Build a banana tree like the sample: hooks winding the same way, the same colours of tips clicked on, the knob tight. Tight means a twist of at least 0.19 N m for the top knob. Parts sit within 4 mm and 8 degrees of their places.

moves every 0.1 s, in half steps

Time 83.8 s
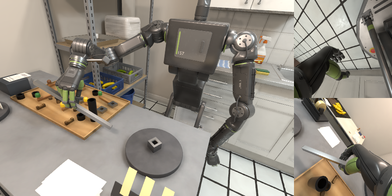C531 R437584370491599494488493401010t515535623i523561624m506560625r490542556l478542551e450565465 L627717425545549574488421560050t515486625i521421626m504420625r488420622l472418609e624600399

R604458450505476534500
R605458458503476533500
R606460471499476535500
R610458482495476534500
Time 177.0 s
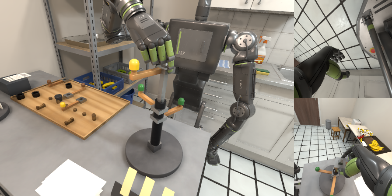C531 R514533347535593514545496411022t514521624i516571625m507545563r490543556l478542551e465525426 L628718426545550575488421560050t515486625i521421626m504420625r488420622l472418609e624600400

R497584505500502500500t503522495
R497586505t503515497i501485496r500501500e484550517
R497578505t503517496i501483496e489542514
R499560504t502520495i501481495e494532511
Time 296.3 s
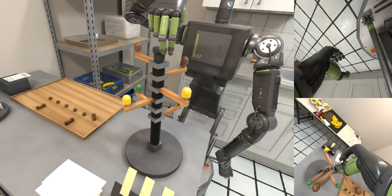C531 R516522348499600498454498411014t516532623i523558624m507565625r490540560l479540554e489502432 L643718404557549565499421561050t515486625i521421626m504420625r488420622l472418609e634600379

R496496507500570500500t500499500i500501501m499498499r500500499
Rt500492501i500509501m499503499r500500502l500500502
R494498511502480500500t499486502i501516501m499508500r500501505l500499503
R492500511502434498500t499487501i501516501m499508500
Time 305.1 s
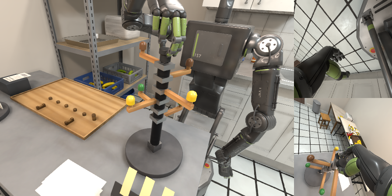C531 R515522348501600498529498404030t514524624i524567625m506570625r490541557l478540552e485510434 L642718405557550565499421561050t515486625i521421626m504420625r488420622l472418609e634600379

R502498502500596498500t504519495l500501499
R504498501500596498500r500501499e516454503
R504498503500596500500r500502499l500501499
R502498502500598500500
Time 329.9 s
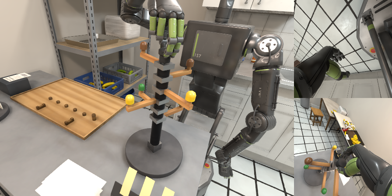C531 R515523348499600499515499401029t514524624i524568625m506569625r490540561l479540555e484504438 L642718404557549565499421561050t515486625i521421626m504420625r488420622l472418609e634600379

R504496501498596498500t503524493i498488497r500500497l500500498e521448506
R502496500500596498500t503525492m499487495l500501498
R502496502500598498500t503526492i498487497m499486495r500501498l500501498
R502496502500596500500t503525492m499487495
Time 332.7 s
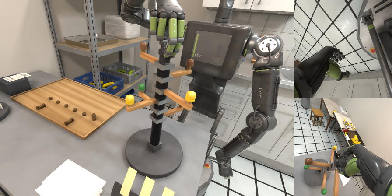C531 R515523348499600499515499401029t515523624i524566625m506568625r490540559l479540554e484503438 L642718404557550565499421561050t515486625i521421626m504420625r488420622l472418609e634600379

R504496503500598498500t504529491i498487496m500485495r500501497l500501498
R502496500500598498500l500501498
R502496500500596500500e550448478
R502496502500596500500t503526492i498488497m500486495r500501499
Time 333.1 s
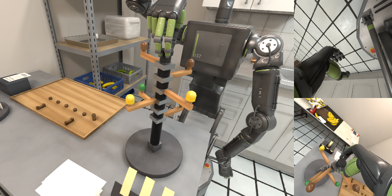C531 R515523348498600499446498416029t515523624i524566625m506568626r490541557l478541552e491493437 L642718404557549565499421561050t515486625i521421626m504420625r488420622l472418609e634600379

R503494505498568500500t501512498i499495499m500494498
R503494505498530500500t500499500i500501500m500501500r500500501l500500501
R499494504500478498500t500497500i500502500m500502500r500499501
R499496504502432498500t500496500i500504500m500504500
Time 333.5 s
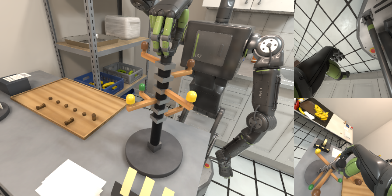C531 R515523348499600499440498420034t515521624i524568625m506571626r490540558l478541552e495490434 L642718404557549565499421561050t515486625i521421626m504420625r488420622l472418609e634600379

R497500505500410500500t500494500i500508500m500507500r500500502l501499502e446538532
R497500505498404500500t500497500m500506499r500500502l501498503
R499498504500404500500m500503499r500501504l501498503
R500500502500404500500i499501500r500500504l501498503
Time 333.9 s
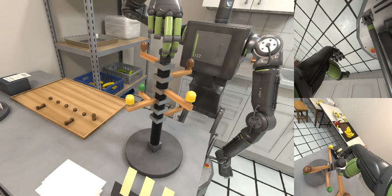C531 R515523348500600499507499400044t514517624i524575625m506577625r491541561l479539555e485499439 L642718404557549565499421561050t515486625i521421626m504420625r488420622l472418609e634600379

R502500500500404500500m500499500l500500502
R500500502500402500500t501503500i500497500m500498500r499499504l500501504
R502500502498402500500t501505500i500495500m500495500
R502500502498404502500t500505500i500495500r500500502
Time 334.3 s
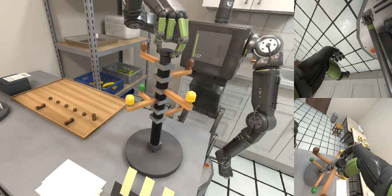C531 R515523348502600499565498424039t515519624i524573625m506574625r490540565l479539559e487508431 L642718404557549565499421561050t515486625i521421626m504420625r488420622l472418609e634600379

R502500502498432502500t500504500i500495500m500495500
R502498502500470500500t500499500i500495500m500496500
Ri500495500m500499500
R499498506500502502500i500494500m500501500
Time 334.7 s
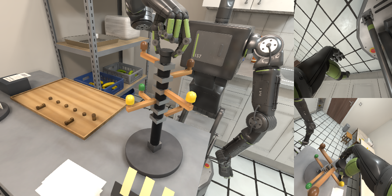C531 R515523348502600499585498448034t516519625i524566626m506570625r490540566l479539560e494508424 L642718404557550565499421561050t515486625i521421626m504420625r488420622l472418609e634600379

R499498504500528502500i500494500e474498525
R498498502500562502500t500508499i499497499m500497499l500500499
R497498504500584500500t501515497i499496498m500493498r500500497l500500497
R499498506498592500500t502521495i499493497m500491497e462478554
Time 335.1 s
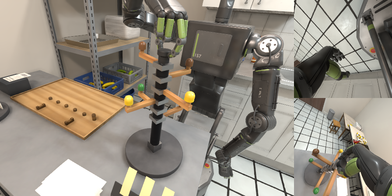C531 R515523348500600499559499420029t515522624i524564625m506569625r490540565l479539559e487507433 L642718404557549565499421561050t515486625i521421626m504420625r488420622l472418609e634600379

R501496504498596500500t502520495i499492497m500490497r500500497l501500497
R504496503498596498500i498491498m499489497r500500497l501501498
R504496501498596498500r500500497l501501498
R502496500500598498500t503520495i498491497m499488496r500500497l500500498e534444495
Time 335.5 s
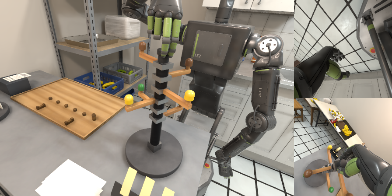C531 R515523348499600498483498402027t515524624i523563625m506569625r491540561l479540555e485499439 L642718404557549565499421561050t515486625i521421626m504420625r488420622l472418609e634600379

R502496502500598498500t503522494i499490497m500488496r500500497l500500498
R502496502500596500500l500500498
R502496502500576500500t501511497i499495498m500494498r500500499l500500499e554470468
R502494502500538500500t499500500i499500500m499500500r500500502l500500501
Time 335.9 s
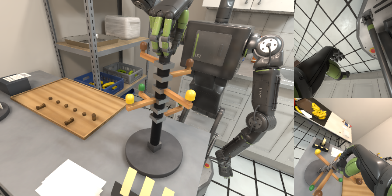C531 R515523348498600499430498429028t515523624i524563625m506569625r491540558l479540553e496489434 L642718404557549565499421561050t515486625i521421626m504420625r488420622l472418609e634600379

R499494504500488500500t500498500i499502500m499502500r500500502
R499496506500440500500t500496500i500504500m500504500
R496500507500412498500t500494500i500512500m500507500r500500502l500500502e444536533
R497500505498404498500m501505500l501499502
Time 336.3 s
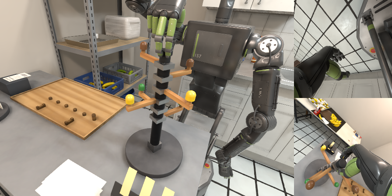C531 R515523348499600499468499405040t515518624i523571625m505575625r491540561l479540555e490493437 L642718404557550565499421561050t515486625i521421626m504420625r488420622l472418609e634600379

R500500502498402500500t500499500i500510500r500500502l500499504
R502500500498402500500i500503500r500500502
R502498502500404500500
R500498502500404500500i500499500r499500502l500500501
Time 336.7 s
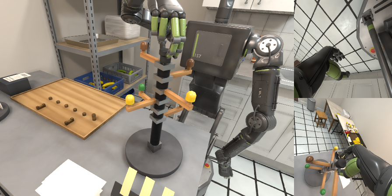C531 R515523348500600499531499405043t515518624i523577625m506576625r491540563l478539558e484504437 L642718404557549565499421561050t515486625i521421626m504420625r488420622l472418609e634600379

R500500502500404500500t500505500i500495500m500495500r499500503l500500501
R500502502498404502500
R503500505498424502500i500495500m500495500
R503498505498462500500t500499500i500495500m500495500
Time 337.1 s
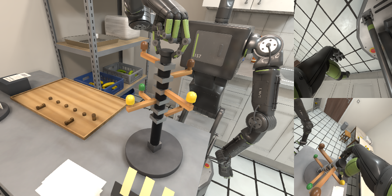C531 R515523348502600499585498447034t515522624i523571625m506571625r490540566l478539559e492508426 L642718404557549565499421561050t515486625i521421626m504420625r488420622l472418609e634600379

R501498504500490500500t500498500i500495500m500495500
R499498504i500495500m501500500
Ri500495500m500502500
Ri500495500
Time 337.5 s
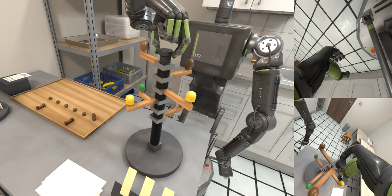C531 R515523348502600499585498448034t515519624i523566626m506570625r490540566l478539559e494508425 L642718404557549565499421561050t515486625i521421626m504420625r488420622l472418609e634600379

R498498502500522502500t500504499i500498499m500497499e481496521
R498498502500560502500t500512498i500496498m500493498r500501498l501500498
R497496505500588500500t501517497i499494498m500492498r500500497
R499496506498596500500t502516497i499493498l501501497e462474555
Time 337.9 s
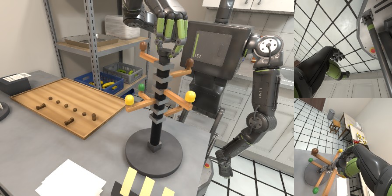C531 R515523348500600499560499420030t514521624i524565625m507568625r490540564l479539558e487507433 L642718404557549565499421561050t515486625i521421626m504420625r488420622l472418609e634600379

R501496504498596500500t503518496i499491498m499491497r500500497
R504496503498596498500t503520495i498490497m499489496r500500497l501500498
R504496501498596498500t503518496m499490496r500500497l500500498
R502496502500598498500t503520495r500500497l500500498e534444495
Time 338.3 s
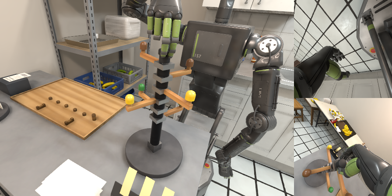C531 R515523348499600498483498401029t514522624i523565625m506568625r490540561l479540555e485498439 L642718404557549565499421561050t515486625i521421626m504420625r488420622l472418609e634600379

R502496502500598498500t504522494i498489496m500489496l500500498
R502496502500598500500t504525493i498487496m500488496r500501497l500501498
R502494502500576500500t502513497i499494498m500494498r500500499l500500499
R502494502500538500500t499500500i501500500m499500500r500500501l500500501
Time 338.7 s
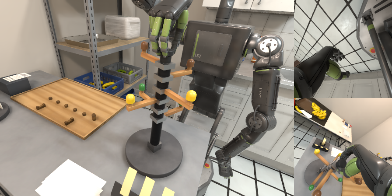C531 R515523348498600499430498429030t515522624i523565625m506568625r490540558l478540553e496489434 L642718404557549565499421561050t515486625i521421626m504420625r488420622l472418609e634600379

R499494504500488500500t500498500i500502500m500502500e494498507
R499496506500440500500t500496500i500504500m500504500
R498498508500412500500t500495500i499509500m501506500r500500502l500500502
R497500505498404500500t500496500i500510500m501506500l501499503
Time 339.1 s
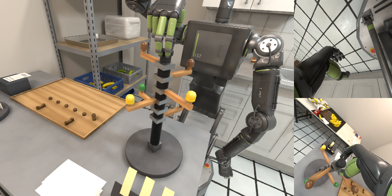C531 R515523348498600499460499408038t515518624i523570625m506572625r490540560l478540555e490492438 L642718404557550565499421561050t515486625i521421626m504420625r488420622l472418609e634600379

R500500502498404500500t500499500i500507500m501503500r500500502l501499504e460552514
R500500500500404500500i500502500r500500502
R502498500500404500500i500499500r500500502
R500500502500402500500r500500502l500500502
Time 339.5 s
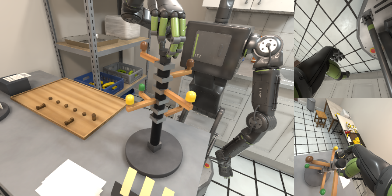C531 R515523348500600499539499408044t515517624i523576625m506576625r490540563l479539558e484503437 L642718404557550565499421561050t515486625i521421626m504420625r488420622l472418609e634600379

R499500504500402500500t500505500i500495500m500495500r500500503
R501500504500404500500
R504500503498424502500i500495500m500495500
R504498503498462502500t500503500i500495500m500495500
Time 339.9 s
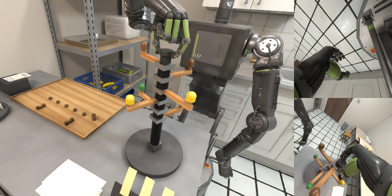C531 R515523348502600499585498447035t515521624i523571625m506570625r490540566l479539560e493508426 L642718404557549565499421561050t515486625i521421626m504420625r488420622l472418609e634600379

Rt500499500i500495500m500495500
Ri500495500m499500500
R497498504500522500500t500499500i500495500m500501500e482496519
R498498502500558500500i500498500
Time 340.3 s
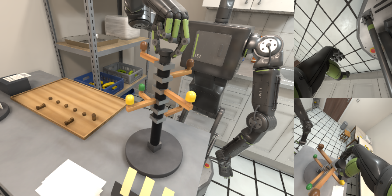C531 R515523348501600499579498438034t515519624i524566626m506569626r490540566l479539560e492507427 L642718404557549565499421561050t515486625i521421626m504420625r488420622l472418609e634600379

R497498504500584500500t501511499i500496499m500494499r500501499l500500499
R499498506500594500500t502519497i499493498m500490497r500500497l501500497
R501496504498596500500t502525494i499490497m499487495e480460547
R504496503498596500500t502518495i499493497m499488495r500500497l501501497
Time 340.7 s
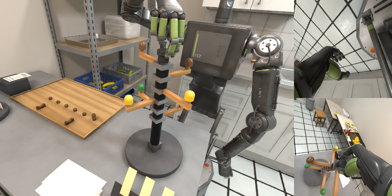C531 R515523348499600498521499402028t515523624i524564625m506569626r490540563l479539557e484503438 L642718405557549565499421561050t515486625i521421626m504420625r488420622l472418609e634600379

R502496500498598498500t502519495i499491497m499486495r500500497l501500497
R502496500498598498500t502520495m500485495r500500497
R502496502500598498500r500500497l500500498e549446481
R502496502500596498500t502523494i498491498r500500497l500500498
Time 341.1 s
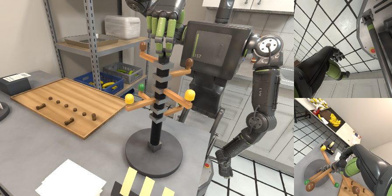C531 R515523348499600499459499409027t515523624i524562624m506568626r490540560l479539554e490491438 L642718404557549565499421561050t515486625i521421626m504420625r488420622l472418609e634600379

R502496502500580500500t501513497i499495499m500492497r500500499l500500499
R502494502500542500500t500501500i500500499m500499500r500500501l500500501
R499494504500494500500t500498500i500502500m500502500
R499496506500444500500t500496500i500504500m499504500e460518526
